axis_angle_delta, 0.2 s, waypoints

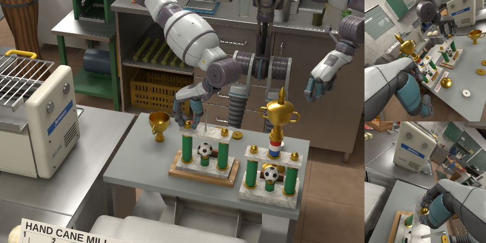R 716 -144 200, 0 -1 -100, -33 -94 0, 22, tips 21 36 153, 34 78 155, 9 78 153. L 579 271 283, -1 0 -100, -86 51 1, 29, tips 24 -24 133, 24 -92 135, 9 -54 93. Base. Camera 2157 236 1273, -78 -22 -58, -27 96 0

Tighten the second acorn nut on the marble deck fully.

right position: -0.1 0.0 0.1; rotation: 0.00 0.00 1.00 27.1; gripper: 2.4; thumb: 0.0 0.0 0.0; index: 0.0 0.1 0.0; middle: 0.0 0.1 0.0
left position: 0.0 0.0 0.1; rotation: 0.42 -0.91 0.09 0.1; gripper: 3.0; thumb: 0.0 0.1 0.0; index: 0.0 0.0 0.0; middle: 0.0 0.0 0.0
